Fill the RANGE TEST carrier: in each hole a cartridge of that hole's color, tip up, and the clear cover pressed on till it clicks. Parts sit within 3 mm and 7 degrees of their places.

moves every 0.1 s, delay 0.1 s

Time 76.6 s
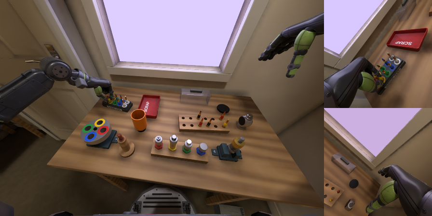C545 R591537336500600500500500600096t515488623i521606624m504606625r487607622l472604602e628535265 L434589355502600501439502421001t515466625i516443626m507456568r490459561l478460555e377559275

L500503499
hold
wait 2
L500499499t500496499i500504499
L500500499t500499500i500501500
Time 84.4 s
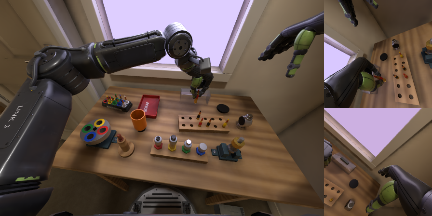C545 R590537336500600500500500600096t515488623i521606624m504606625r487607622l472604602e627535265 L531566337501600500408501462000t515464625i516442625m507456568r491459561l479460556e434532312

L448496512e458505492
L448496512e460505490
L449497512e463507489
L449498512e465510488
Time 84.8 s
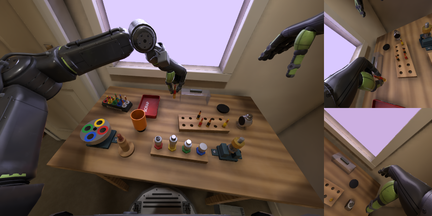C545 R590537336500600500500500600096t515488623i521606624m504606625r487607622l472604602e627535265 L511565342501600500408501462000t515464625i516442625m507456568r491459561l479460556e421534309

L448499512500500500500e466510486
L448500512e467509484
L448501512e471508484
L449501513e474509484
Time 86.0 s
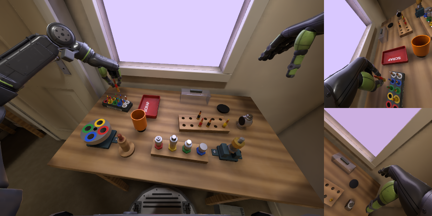C545 R591536336500600500500500600096t515488623i521606624m504606625r487607622l472604602e628535265 L442570360502600500408502462000t515464625i516442625m507456568r491459561l479460556e388546289

L460516509
L473519506
L486520503
L494516501
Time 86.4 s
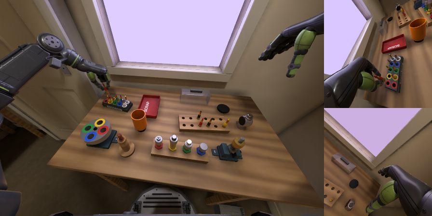C545 R591536336500600500500500600096t515488623i521606624m504606625r487607622l472604602e628535265 L429579364503600500407503462000t515464625i516442625m507456568r491459561l479460556e386550288

L499510499
hold
L500500499
L500499499
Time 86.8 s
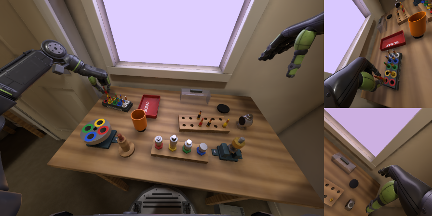C545 R591536336500600500500500600096t515488623i521606624m504606625r487607622l472604602e628535265 L429582364502600500407502462000t515464625i516442625m507456568r491459561l479460556e385551287

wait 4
L501498499
Lt501494498l500500499
hold
L500499499
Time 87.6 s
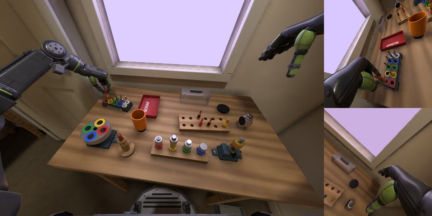C545 R591536336500600500500500600096t515488623i521606624m504606625r487607622l472604602e628535265 L429582364502600500407502462000t515464625i516442626m507456568r491459561l479460555e385551287

hold
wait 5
L499501498
L499502498
L499502499
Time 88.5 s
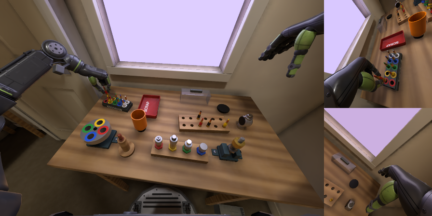C545 R591536336500600500500500600096t515488623i521606624m504606625r487607622l472604602e628535265 L429582363502600500407502462000t515464624i516442626m507456568r491459561l479460555e385551287

L500502499
L500502500
L500503500
L500504499
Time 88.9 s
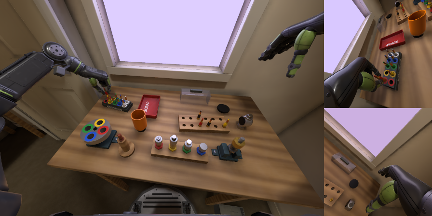C545 R591536336500600500500500600096t515488623i521606624m504606625r487607622l472604602e628535265 L429584364502600500408502462000t515464624i516442626m507456568r491459561l479460555e385552287

L500504499
L500504499
L500504499
L500503499
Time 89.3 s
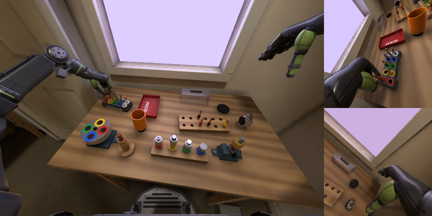C545 R591536336500600500500500600096t515488623i521606624m504606625r487607622l472604602e628535265 L429586364502600500407502462000t515464624i516442626m507456568r491459561l479460555e385553287

L500503499
L500504499
L500504499
L500504499
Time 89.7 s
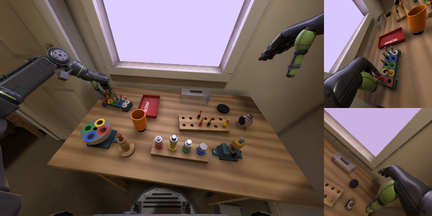C545 R591536336500600500500500600096t515488623i521606624m504606625r487607622l472604602e628535265 L429588364502600500407502462000t515464624i516442626m507456568r491459561l479460555e385554287

L500503499
hold
hold
hold
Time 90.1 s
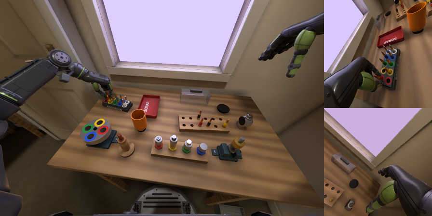C545 R591536336500600500500500600096t515488623i521606624m504606625r487607622l472604602e628535265 L429590364502600500407502462000t515464624i516442626m507456568r491459561l479460555e385555286

L500499499t500497499i500503499
L500500499t499500500i500501500
Lt500502500i500498500
L500498499t500504500i500496500
L500494499t501505500i500495500
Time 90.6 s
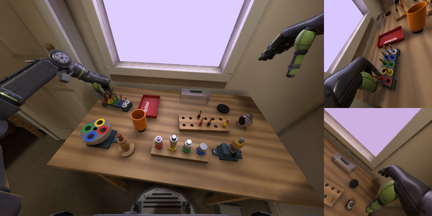C545 R591536336500600500500500600096t515488623i521606624m504606625r487607622l472604602e628535265 L429590364502600500407502462003t515466625i516440626m507456568r491459561l479460555e385555286

L500487499t500504500
L501479499m500500502r500500502l500500502
L501473499
L509472497500499500500i499500500m499499503r500500504l500500503
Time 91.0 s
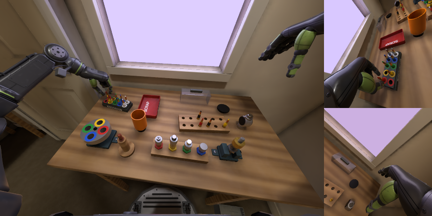C545 R591536336500600500500500600096t515488623i521606624m504606625r487607622l472604602e628535265 L429583363502600500407502462009t515470625i516436626m507456569r491459562l478460556e385553287

L522474492500498500500m499500502r500500502
L534478488500497500500m500500502r499500502l500500502
L543482485500497500500m500500502r499500502
L549485483500496500500m500500502
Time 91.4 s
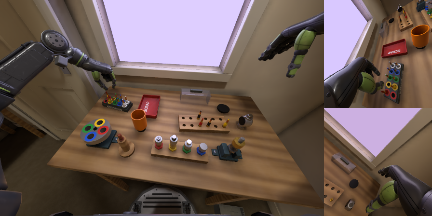C545 R591536336500600500500500600096t515488623i521606624m504606625r487607622l472604602e628535265 L440573360502600500409502459009t515470625i515436626m506456572r490459565l478460558e386549288

L551489483500496500500m500500502l501501501
L551491483500496500500
L550491483500496500500
L550492482500496500500
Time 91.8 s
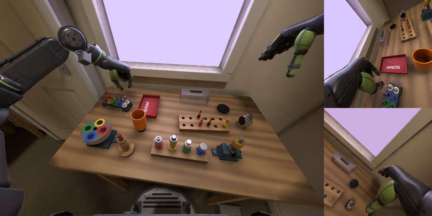C545 R591537336500600500500500600096t515488623i521606624m504606625r487607622l472604602e627535265 L465568352501600501412501453009t515470625i515436626m506456574r490460566l479461559e391546293

L551494482500496500500
L551495482499496500500
L551495482499495500500
L550496482500495500500
